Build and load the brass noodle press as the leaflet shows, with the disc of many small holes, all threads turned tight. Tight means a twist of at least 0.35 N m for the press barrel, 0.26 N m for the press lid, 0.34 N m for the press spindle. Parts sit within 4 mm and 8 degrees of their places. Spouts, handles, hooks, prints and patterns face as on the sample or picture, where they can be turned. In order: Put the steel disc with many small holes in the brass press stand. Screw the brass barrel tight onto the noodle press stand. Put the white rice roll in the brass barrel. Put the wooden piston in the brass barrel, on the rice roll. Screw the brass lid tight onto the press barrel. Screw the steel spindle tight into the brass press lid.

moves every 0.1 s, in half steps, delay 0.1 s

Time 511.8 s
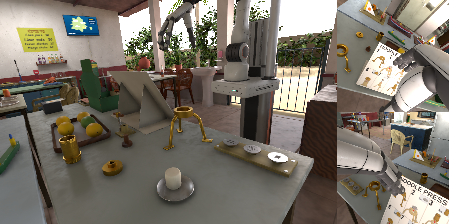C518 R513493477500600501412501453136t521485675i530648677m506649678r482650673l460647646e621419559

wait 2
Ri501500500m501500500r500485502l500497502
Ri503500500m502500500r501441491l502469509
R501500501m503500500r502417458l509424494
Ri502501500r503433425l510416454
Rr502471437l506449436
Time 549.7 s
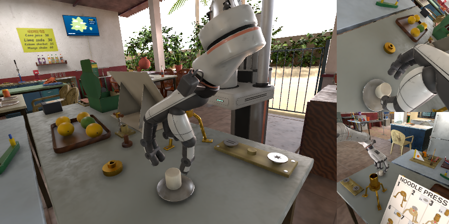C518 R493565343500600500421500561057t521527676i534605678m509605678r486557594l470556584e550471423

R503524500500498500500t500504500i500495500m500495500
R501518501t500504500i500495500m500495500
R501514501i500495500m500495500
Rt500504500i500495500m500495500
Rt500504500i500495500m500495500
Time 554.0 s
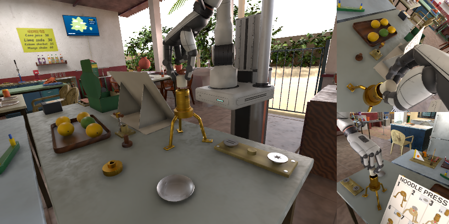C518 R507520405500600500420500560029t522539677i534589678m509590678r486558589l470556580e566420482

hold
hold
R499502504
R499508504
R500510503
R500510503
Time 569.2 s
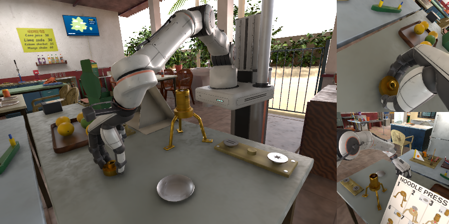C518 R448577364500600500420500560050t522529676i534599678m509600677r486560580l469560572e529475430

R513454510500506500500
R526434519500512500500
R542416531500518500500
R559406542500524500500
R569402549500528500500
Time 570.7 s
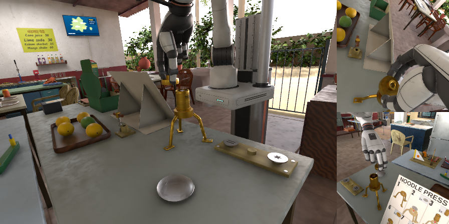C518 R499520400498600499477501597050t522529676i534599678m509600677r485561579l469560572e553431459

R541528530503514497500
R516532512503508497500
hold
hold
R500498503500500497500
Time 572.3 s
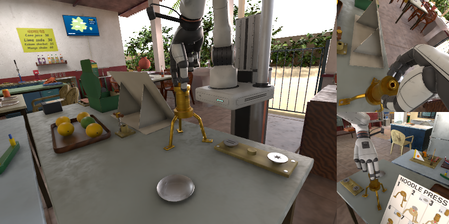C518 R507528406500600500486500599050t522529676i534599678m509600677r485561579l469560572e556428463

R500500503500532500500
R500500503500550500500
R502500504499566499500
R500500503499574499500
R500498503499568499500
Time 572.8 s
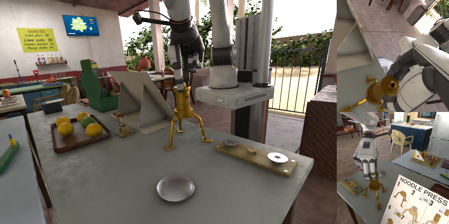C518 R507529406499600500529500596049t521529676i534599678m509600677r485561579l469560572e551431459

R500498503499542499500
R500498503499514499500
hold
hold
R492504531500498500500t502513498i499494499m500494498
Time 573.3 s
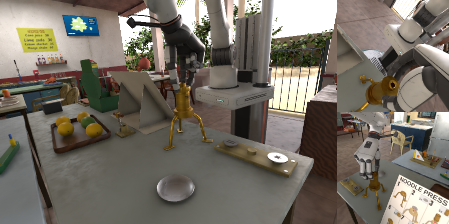C518 R507529406500600500552500585049t521529676i534599678m509600677r485561579l469560572e546433459

R486508558499494501500t499500500i500499500m500499500
R490506572500492500500t502502500i501504501m500503501
R508504568501492499500t501506499i501507500m500506501
R528504551501492499500t498506499i500505500m500505500
R542504540503492500500t496504499i500504500m500504500
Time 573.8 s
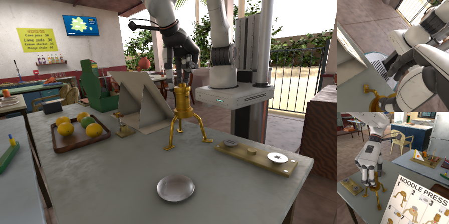C518 R505530419499600498547502588058t525522677i534600677m509601677r485561579l469560572e549428467

R553502520503490500500t494497500i500509501m500508501r500497504l501497503
R559502498503490497500t490496500i500508500r501496505l500498503
R552502474503490497500t488492500i500506500m500505500r500497509l500499506
R534502455501490499500t488488501r500499507l501499504
R508502445501488499500t491483501r500499505l502497505
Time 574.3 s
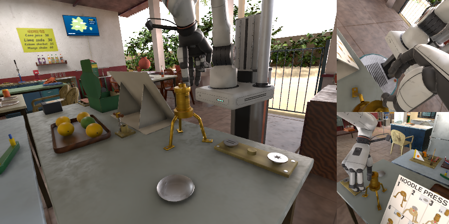C518 R518530421499600499542501591056t521533675i534610678m509610678r486557587l469558577e555424472

R484502447501490499500t497481501r500500503l501498504
R466502460500492497500t502485500r500500503l501499504
R454502476499492499500t506490500r500500503
R450502494499492501500t507495501r500500502l500500502
R452500510499492501500t508499501
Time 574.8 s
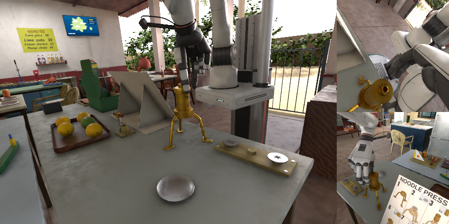C518 R510531410500600500532500595078t516511676i534610678m509610678r486557593l470555584e551430461

R458500527499492501500t507503501
R467500538499492501500t506507500
R483500547499492501500t505510500
R499498554501494501500t503512500
R523498552501494501500t500513500
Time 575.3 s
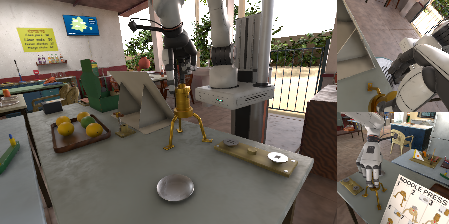C518 R503531418500600499526501597078t526511677i534610678m509610678r486557594l469555584e550428465

R541500541501492501500t496513500
R554500518500490500500t493510500
R559500495501490499500t490504500
R550502470501490499500t488497500
R533502454501490499500t489490500
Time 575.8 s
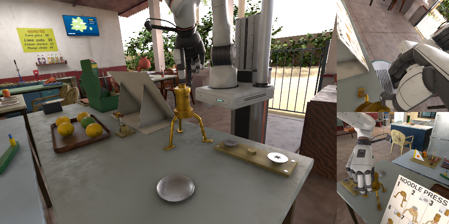C518 R513531424499600499520501598055t525535676i534610678m509610678r486557594l469555584e557424473

R507502446501490499500t494485501
R484502447501490499500t499482501
R466502460500492500500t505484501
R455502477499492501500t508489501
R449500496500494500500t511494501
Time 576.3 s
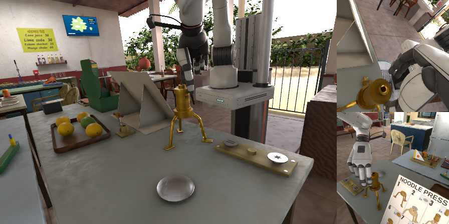C518 R512531411500600500511500599072t512517676i534610678m509610678r486557594l469555584e555428464

R449500510500494500500t511500501
R457502525499494501500t510505501
R466502539499492501500t507509500
R483500550499492501500t504511500
R499500557501492501500t501512500
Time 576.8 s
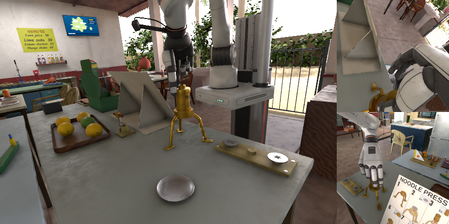C518 R500532416501600499503501600077t526512677i534610678m509610678r486557594l469555584e552428465

R524498556501492501500t498511500
R545498548501492501500t495509500
R559500522501492501500t492505500
R565500492501492499500t491501500
R555500464501492499500t493497500
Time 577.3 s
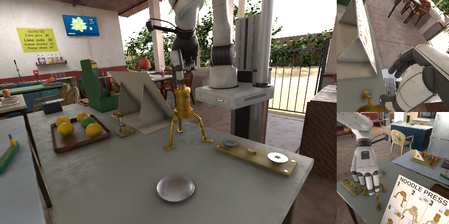C518 R508532426499600499496501600060t526530676i534610678m509610678r486557594l469555584e558423475

R538500445501490499500t494493500
R509500437501490499500t498490500
R485500437500492500500t500490500
R463500443499492499500t502491500
R453500451499492499500t505492501
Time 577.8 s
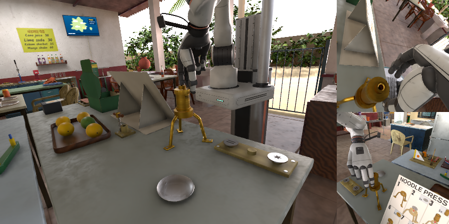C518 R512532411500600500488500599067t516522676i534610678m509610678r486557594l469555584e558426467

R468500473t504498501
R488498492t502503500
R501498501t501505500
hold
R503498503499500501500
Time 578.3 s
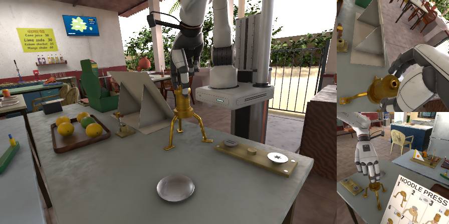C518 R507532406500600500486500599068t521521677i534610678m509610678r486557594l469555584e555429461

R500498503
Rt500505500i500495500m500495500
R499496501
Rt500504500i500495500m500495500
Rt500504500i500495500m500495500
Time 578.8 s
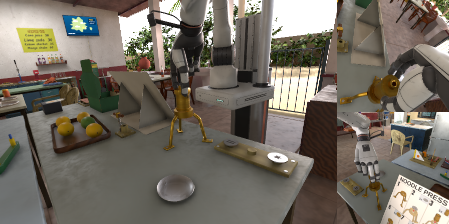C518 R507532405500600500486500599058t521526677i534606678m509606678r486557594l469555584e555429461

Rt500504500i500495500m500495500
R501498501t500504500i500495500m500501500
Rt500505499i499497499m500497499
Rt501519496i498491498m500490497r500501497l501501498
R500498503500508500500t502532491i498484496m499482494r500500496l501501496
R500498503500524500500t503536490i498481496m499481494r500500496
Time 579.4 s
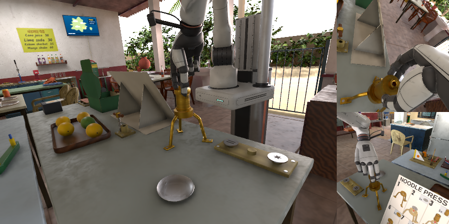C518 R507532405500600500488500599049t521531676i534601678m509603678r486557591l470556582e555429461

R501498501499534499500t504537490i498480496m499480494r500500496l501501496
R503498503499536499500r500500496l501501497
R503498503499536499500i497481495r500501496l501501497
R503498503499538499500t507537489r500501496l500501497
R504498501499538499500
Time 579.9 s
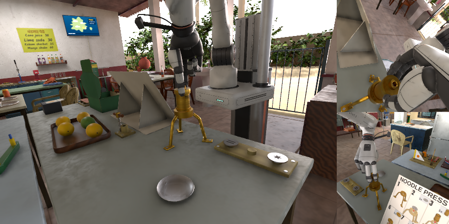C518 R506532406500600500517500599048t518532676i535600678m509603678r486558586l470557577e551432459

R504498501499538499500t509537489r500501496l500501497
R504498501499534499500
R504498501499524499500t511537489m499479493r499501497l500501498
R504496501499518499500
R501498501500500500500t512537489r499502498l500501499
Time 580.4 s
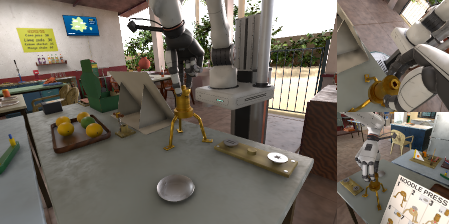C518 R506532406500600500542500591048t516532676i535599678m509603678r486559581l469559573e547434457

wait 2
Rt512537489r500501499
hold
Rt511532491i497484496m499482494
Rt504514498i499493499m500492498
R500496503t500499500i500501500m500501500r500499500
Rt500499500i500501500
R501494501t501499500i500502500m500501500
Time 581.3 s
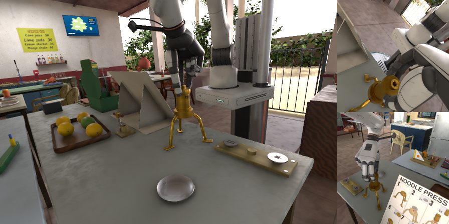C518 R506532406500600500540500592050t517531676i535600678m509604678r486560579l469560572e547434457

Rt501499500i500502500m500501500
R500494503t501499500m500501500r500501500
R500482503m500501500
R496466504t500499500
R463462498t500498500r500499501l500499501
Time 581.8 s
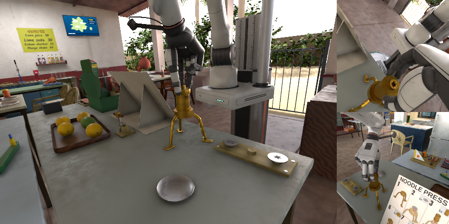C518 R506530406500600500541500591055t518529676i535603678m509606678r486560580l469560572e547433458

R421470494t501499500i499501500m500499500r500499502l501498505
R388490499t502500500m500498500r500498509l500499505
R374510511t503501500l501496505
R371526524499502501500r500499504l501497505
R374534532499506501500m500499500r500500503l501499505
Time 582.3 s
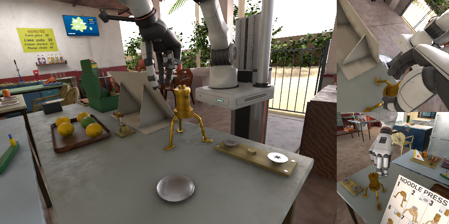C518 R484525405501600500541499591056t520528676i534604678m509605678r486558587l469557578e536441453

R380540541500514503500r500500503l500501504
R383546546500520503500i499500500l500500503
R390552556499522504500r500500503
R396554564499522504500
R410554572497520503500r500499502l501500501
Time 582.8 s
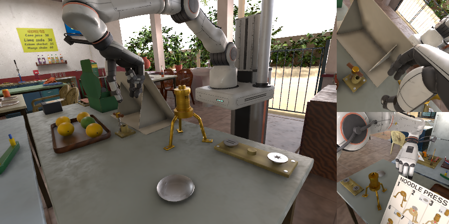C518 R452537415501600501554499584055t521528676i533604678m509604678r486558592l469555584e516459452

R427554577499518501500
R457542569500514503500
R486526553500508503500
R501510531500504503500
hold
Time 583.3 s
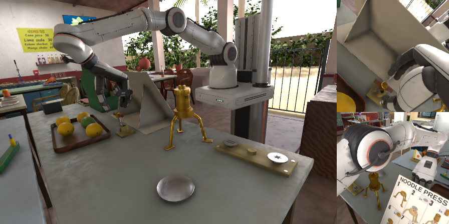C518 R437549433501600500566500575055t521528676i533604678m509604678r486557594l470555585e505468458

hold
hold
hold
hold
R503500503
hold
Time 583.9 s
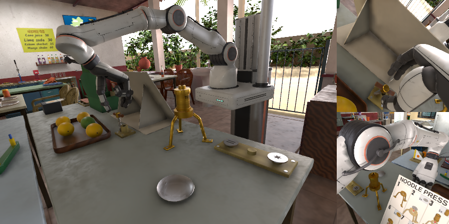C518 R437550434500600500567500574055t521528676i533604678m509604678r486557594l470555585e505466459

hold
R503512500t500501500i500498500m500498500
R501526499t500504500i500495500m500495500
R501532499500498500500i500495500m500495500
R500528500t500504500i500495500m500494500
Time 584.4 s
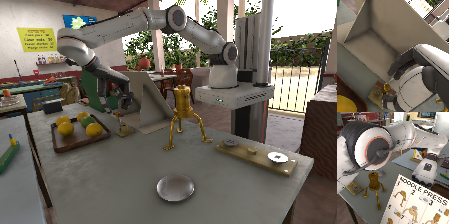C518 R437553434500600500567500574051t521530676i533602678m509602678r486557594l470555585e505467459

R501520501t500504500i500495500m500494500
R500514503i500495500m500494500
Rt500504500i500495500m500494500
Rt500504500i500495500m500494500
R503498503t500504500i500495500m500494500
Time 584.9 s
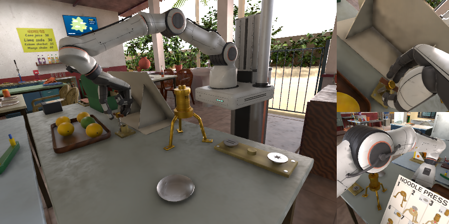C518 R437558434500600500566500575036t521535676i533594678m509592678r486557594l470555585e504469458

Rt500504500i500495500m500494500
Rt500504500i500495500m500494500
Rt500504500i500494500m500494500
Rt500505500i500494500m500494500
Rt500505500i500494500m500494500
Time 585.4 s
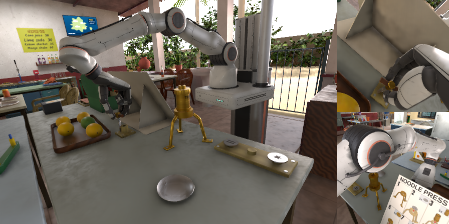C518 R437558434500600500566500575021t521542677i533585678m509582678r486557594l470555585e504469458

Rt499500500i500494500m500499500
Rt500499500i500494500m500500499
Rt500506499i500498499m500496498l500500499
Rt501514497i499498498m500493497r500501497l500501497
Rt502515497i499498498r500500496l501500496
